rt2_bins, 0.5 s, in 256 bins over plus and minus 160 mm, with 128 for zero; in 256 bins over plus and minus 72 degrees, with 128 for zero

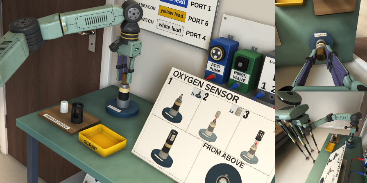R 826 0 141, 0 -1 -100, 8 100 -1, 24. Base. Camera -187 -857 688, 72 56 -41, 65 -75 11

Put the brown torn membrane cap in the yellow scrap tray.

0 128 128 128 128 128 205 255 128 128 128
